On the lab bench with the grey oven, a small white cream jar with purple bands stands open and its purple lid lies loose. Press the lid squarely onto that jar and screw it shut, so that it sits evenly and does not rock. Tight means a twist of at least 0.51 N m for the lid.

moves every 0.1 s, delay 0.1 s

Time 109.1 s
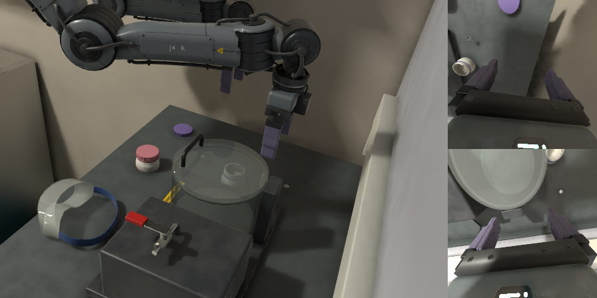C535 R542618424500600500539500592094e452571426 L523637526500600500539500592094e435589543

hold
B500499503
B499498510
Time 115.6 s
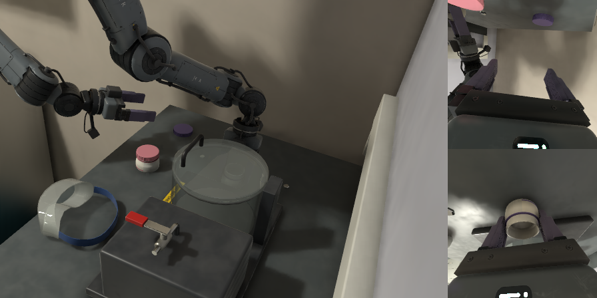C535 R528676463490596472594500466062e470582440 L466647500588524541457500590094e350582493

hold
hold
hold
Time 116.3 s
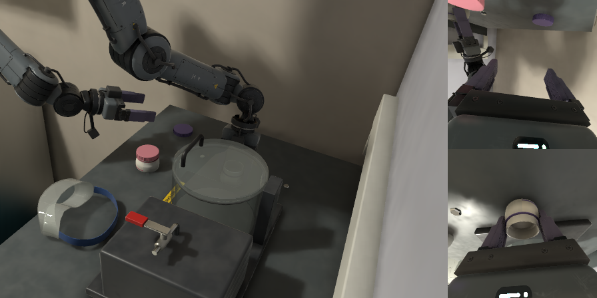C535 R527675467492596472596500473062e470581441 L466647500588524541457500590094e350582493

R497496537500475500500
R498499533501476500500
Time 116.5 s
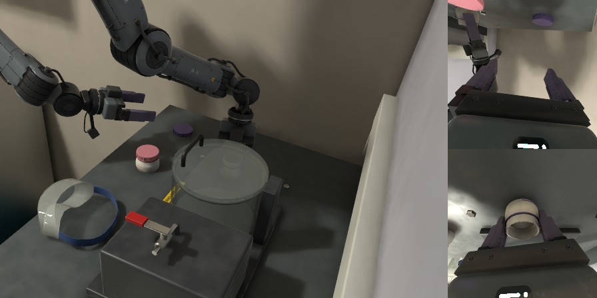C535 R526674475496595470599500489062e470580444 L466647500588524541457500590094e350582493

R498503526501482500500
R498505520501489500500e502495509
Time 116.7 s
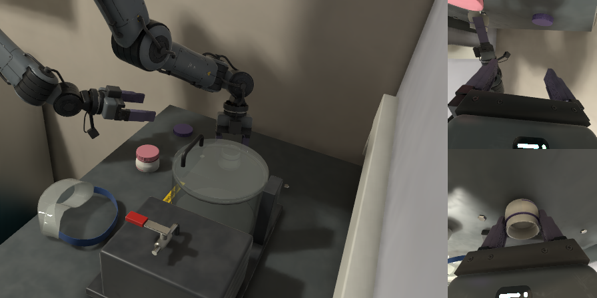C535 R526673483502596471600500508062e470579447 L466647500588524541457500590094e350582493

R499506513500495500500e503495507
R500506505e503495506
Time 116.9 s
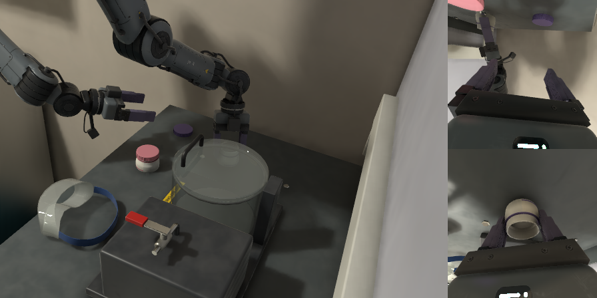C535 R525675487504596471599500517062e470578449 L466647500588524541457500590094e350582493

R500504502e501497504
hold
